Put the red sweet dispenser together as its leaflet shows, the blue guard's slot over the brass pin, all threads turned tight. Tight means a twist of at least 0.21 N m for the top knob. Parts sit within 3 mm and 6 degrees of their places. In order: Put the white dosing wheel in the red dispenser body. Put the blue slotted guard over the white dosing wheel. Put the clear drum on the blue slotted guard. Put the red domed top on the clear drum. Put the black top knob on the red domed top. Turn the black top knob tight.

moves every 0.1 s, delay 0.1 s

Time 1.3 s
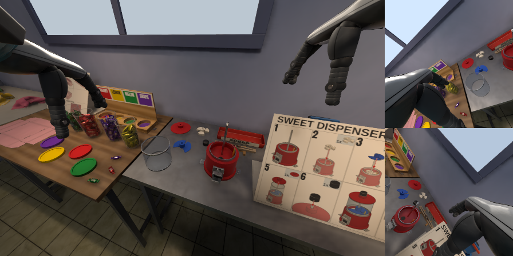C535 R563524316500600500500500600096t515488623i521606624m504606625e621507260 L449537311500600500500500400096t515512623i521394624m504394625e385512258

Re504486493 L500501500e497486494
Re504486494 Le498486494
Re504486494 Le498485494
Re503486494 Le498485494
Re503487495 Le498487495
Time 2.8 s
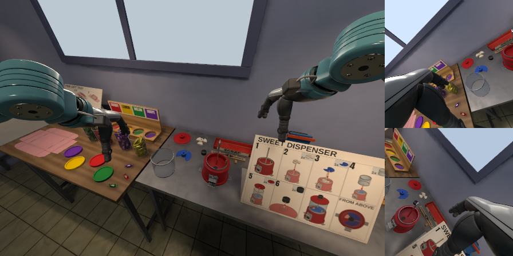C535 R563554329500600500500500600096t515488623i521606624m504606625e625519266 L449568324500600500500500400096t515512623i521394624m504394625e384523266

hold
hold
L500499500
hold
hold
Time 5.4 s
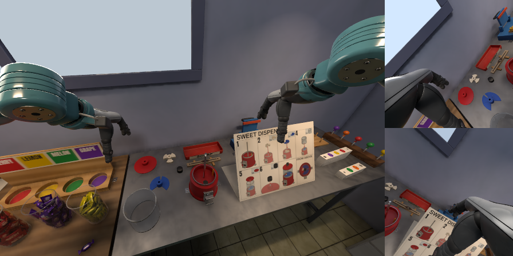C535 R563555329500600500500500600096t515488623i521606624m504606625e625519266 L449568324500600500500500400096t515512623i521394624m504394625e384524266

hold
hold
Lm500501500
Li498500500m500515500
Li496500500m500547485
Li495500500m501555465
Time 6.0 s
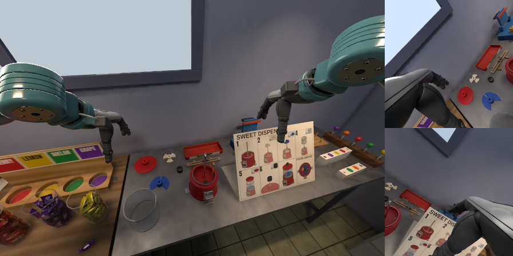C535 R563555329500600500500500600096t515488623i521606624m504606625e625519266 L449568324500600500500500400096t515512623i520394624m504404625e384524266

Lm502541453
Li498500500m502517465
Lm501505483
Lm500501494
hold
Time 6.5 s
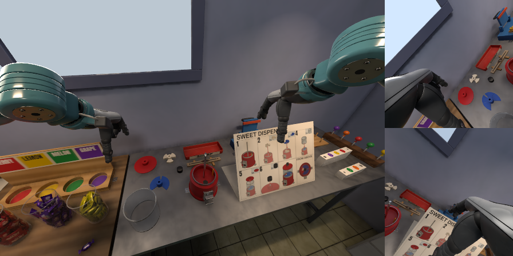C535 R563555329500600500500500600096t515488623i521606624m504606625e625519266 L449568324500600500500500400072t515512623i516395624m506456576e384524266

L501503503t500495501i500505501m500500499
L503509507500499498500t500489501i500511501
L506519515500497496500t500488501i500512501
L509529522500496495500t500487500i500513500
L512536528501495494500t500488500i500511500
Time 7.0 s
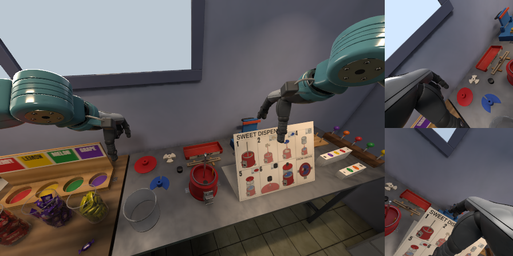C535 R563555329500600500500500600096t515488623i521606624m504606625e625519266 L451573329504600500502500400054t515501624i516407625m506456574e386526270

L514540532501495492500t500494500i500506500
L514543533501494492500e514517522
L514544534501494492500t500493500i500507500m500500499e517519523
L515544534502494492500t500498500i500502500m500501500e519522523
L514544534502494491500t500496500i500505500e519525521
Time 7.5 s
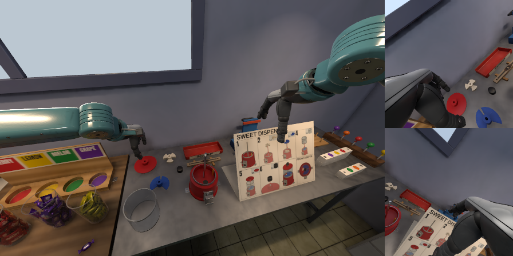C535 R563555329500600500500500600096t515488623i521606624m504606625e625519266 L459595345516599501512499401037t515490624i516418625m506456574e394536282

L514544534502494491500t500501500i500498500m500500501
L514544534502494492500
L515544534503494492500
L515544534503494492500
L514541533503494492500e528530514
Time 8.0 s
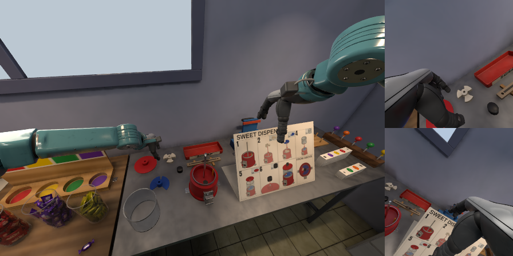C535 R563555329500600500500500600096t515488623i521606624m504606625e625519266 L467617363530595506522499403038t515490624i516417625m506456575e406551291

L512538530503495493500e529527512
L510530524503496495500
L507521517502497496500
L504512510502497497500
hold
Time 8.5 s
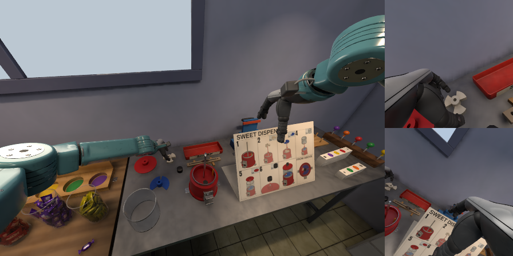C535 R563555329500600500500500600096t515488623i521606624m504606625e625519266 L472632375538592511529499404038t515490624i516417625m506456575e416561295

hold
L500499500500500500500
hold
L500500501
hold
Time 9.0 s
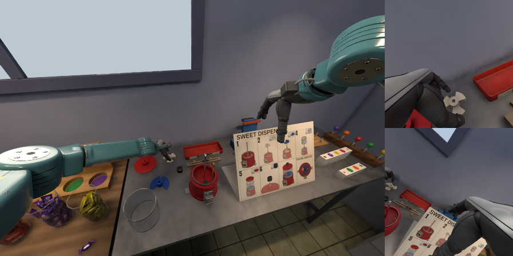C535 R563555329500600500500500600096t515488623i521606624m504606625e625519266 L472634376539591512530500405038t515490624i516417625m506456575e417562295

hold
L499505507t500497500i500503500
L497512514t500495500i500505500
L496518516i500505500
L497520514t500496500i500505500
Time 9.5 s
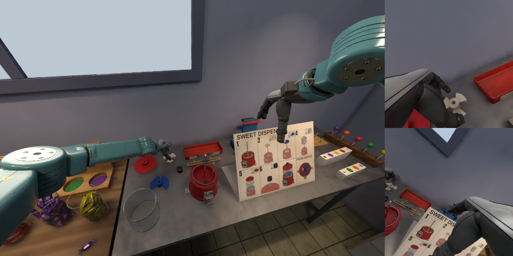C535 R563555329500600500500500600096t515488623i521606624m504606625e625519266 L472637380539591512530500405033t515487624i516420625m506456575e422565296

L498518509t500496500i500505500
L499515504
L499509501t500496500i500504500
Lt500496500i500504500
Li499504500
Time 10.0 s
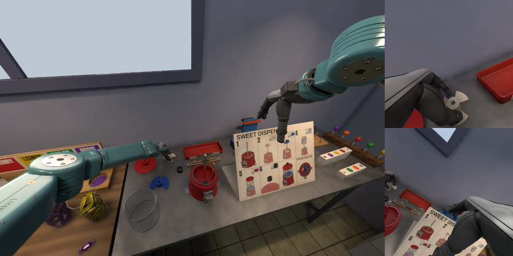C535 R563555329500600500500500600096t515488623i521606624m504606625e625519266 L471644383539591512530500405025t516482624i516427625m506456575e427569296

Lt499496500i499504500
Lt499495500i499504500
Li500505500
Lt499495500i500505500
Lt499495500i500505500
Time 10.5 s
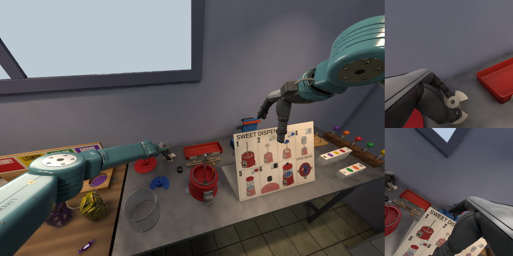C535 R563555329500600500500500600096t515488623i521606624m504606625e625519267 L471644383539591512530500405017t516477625i515433625m506456575e427569296

Lt499495500i500501500
L500502500t499494500
Lt499497499i500504499
L500497500t499494498i501510498m500500498
L500490500t500490497i502514496m500500497
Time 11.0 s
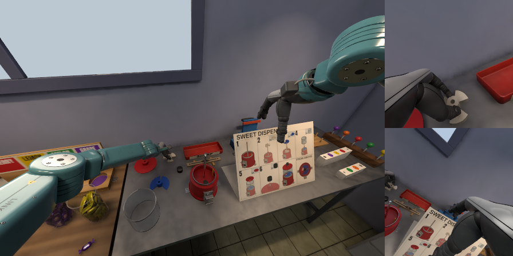C535 R563555329500600500500500600096t515488623i521606624m504606625e625519266 L471644382539591512530500405013t516474625i515434626m506456574e427569296

L503477498i502512497m500500497e489483502
L509466492t501493498i501507498m500500497e484476502
L515458486i501506499m500500497e482474501
L521456481500499500500t501493499m500500497e484475500
L524454478t501492498i501507498m500500497e488475500
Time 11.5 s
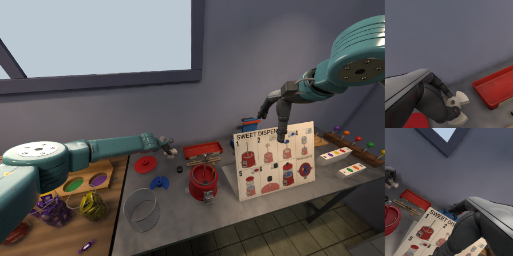C535 R563555329500600500500500600096t515488623i521606624m504606625e625519266 L476629379539591513530500405013t515474624i515436626m506456570e421560297

L525454477499499500500t501491498i501509497m500500497e493475501
L525453477499499500500t501490498i501510497m500500497e496475501
L526454476t501489498i501511497m500500497e500475502
L526454477500499500500t502487497i502512497m500500497e503475502
L526454477m500499498e507475503
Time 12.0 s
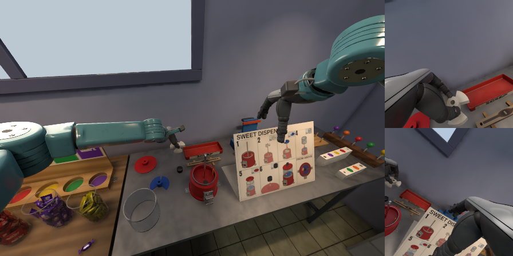C535 R563555329500600500500500600096t515488623i521606624m504606625e625519266 L490603366539591514533501406012t515473624i515436625m506456564e418545297

L527456475499499500500m500499498e510475503
L528459473t502488497
L531465469
L534473465500499500500
L536484465
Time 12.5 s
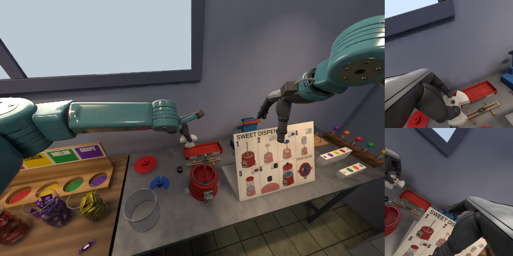C535 R563555329500600500500500600096t515488623i521606624m504606625e625519266 L505583350539591514534500406013t516473624i516436626m506455563e425535299

L534495467e527490505
L528502474499499500500t502490498i501510497e525493504
L520505483t501494499i500507498e518499503
L511505491t501495499i500505499m500500501
L504503497t501494499m500500502
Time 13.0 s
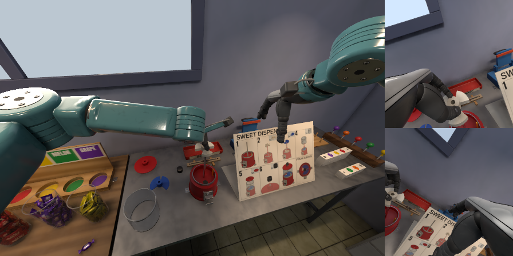C535 R563555329500600500500500600096t515488623i521606624m504606625e625519266 L517583339538591515536500407013t516474625i515436626m506455563e435533301

Lm500501503
hold
hold
L500501499500498500500
L500501498500496500500
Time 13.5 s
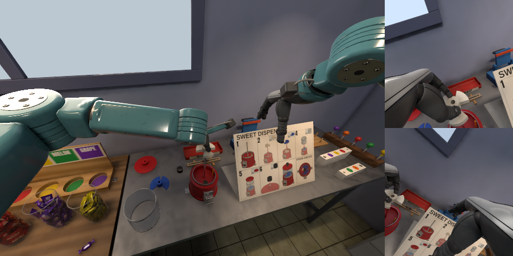C535 R563555329500600500500500600096t515488623i521606624m504606625e625519266 L517584339538591515537500407013t516474625i515435626m506456565e436533301

L501503498500496500500
L501505499500496500500
L500507499
L500508499
L500510500
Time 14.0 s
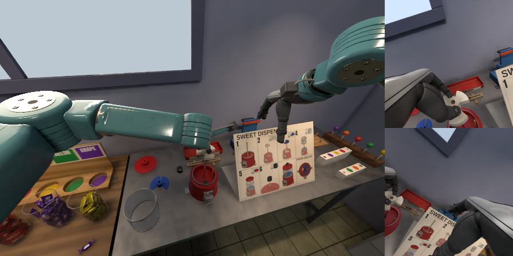C535 R563555329500600500500500600096t515488623i521606624m504606625e625519266 L518586338538591517542500409013t516474625i515435626m506456565e438534302

L500512500
L500517500
L500524500
L500533500e504516502
L500539500e504519501
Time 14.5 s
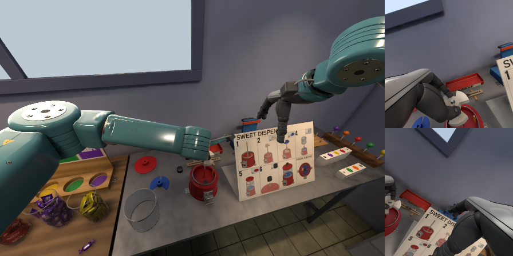C535 R563555329500600500500500600096t515488623i521606624m504606625e625519266 L518597338537591517541500409013t516474625i515435626m506456565e439541302

L500542500e505523501
L500541500e505524500
L499541500e505524499
L500537500e505522498
L500529499e505518498
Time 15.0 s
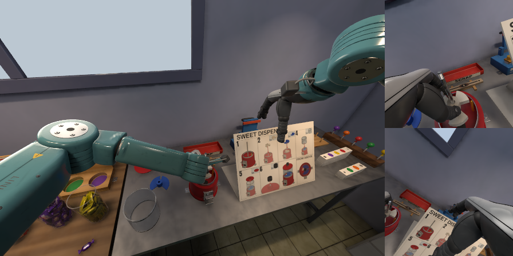C535 R563555329500600500500500600096t515488623i521606624m504606625e625519266 L518618338537591517541500409013t516474625i515435626m506456565e441553302

L500521500
L500514500
L500510500
hold
hold
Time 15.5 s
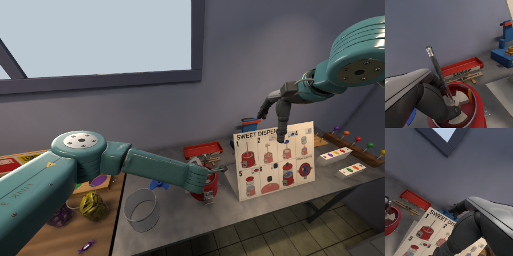C535 R563555329500600500500500600096t515488623i521606624m504606625e625519266 L518625338538591517541500409013t517474625i515435626m506456565e442557301

Li501508498
Li501507498
L500501500t500493499i501508498m500499500
Rm500499500 Lt500492498i501509498m500499499
Ri498500500m500485500 Lm500499498
Ri496500500m500453485
Ri495500500m501445465
Rm502459453
Ri498500500m502483465
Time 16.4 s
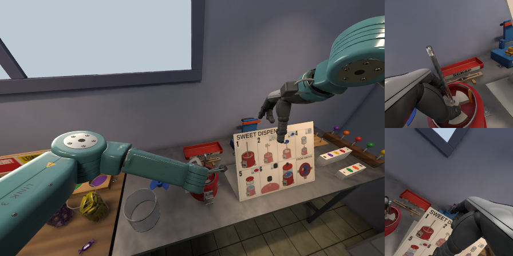C535 R563555329500600500500500600073t515488623i516605624m505549592e625519266 L518625338538591517541500409013t517474624i515436626m507455563e442557301

Rm501495483
Rm501498494
hold
Rt500505501i500495501m500500499 Lt500496499i501504499
Rt500511501i500489501 Lt500501500i500501500
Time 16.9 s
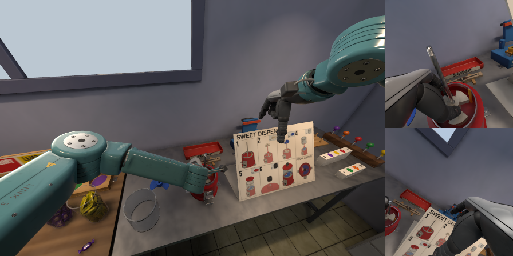C535 R563555329500600500500500600070t515489623i516604624m507543574e625519266 L518625338538591517542500409013t517474624i515436626m507455563e442557301

Rt500512501i500488501 Li500499500
Rt500513500i500487500 Lt500502500i500498500
Rt500512500i500489500 Lt500502500i500498500
Rt500505500i500494500 L500501500t500503500i500497500
Rt500502500 Lt499510500i500491500m500500502
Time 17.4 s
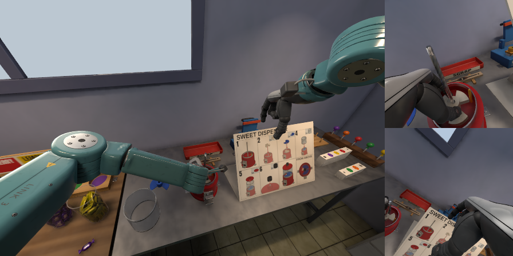C535 R563555329500600500500500600042t515507624i516585625m506544574e625519266 L518625338538591517541500409017t517476624i515433626m507455563e442557301

Rt500507500i500493500m500500499 Lt498512500m500500506
Rt500502500i500498500m500500501 Lt497512500
Rt500504500i500495500m499500500 Lm500500506
Rt500499500i500502500m500500501 Lt497505500m500501505
Lm500501504
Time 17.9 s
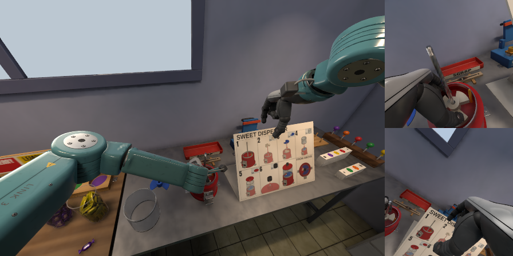C535 R563555329500600500500500600036t515511624i516581625m506544574e625519266 L518625338538591517541499409032t516487624i515424626m507455571e442557301

Rt500499500 L498497499t497502500
L495491497t497501500m500500501
R496502499 L490482496t499498500
R489506498500499501500 L486475494t501494500e484481501
R478513496500498502500 L477473490t502494500
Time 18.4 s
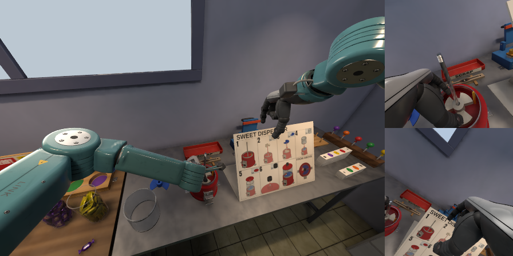C535 R562556329500600500500500600038t515510624i516583625m506544575e624519267 L515620337538591517541500409032t513488624i515424626m507456574e439555302

R467519495500497503500 L467476486500501501500
R458524493500496503500 L459479485499504502500e456480492
R453527493500495504500 L455479488499509503500e449477486
R451530493500495505500 L454479490498514504500e445475479
R451531494499495505500 L454480492498517506500e445475473
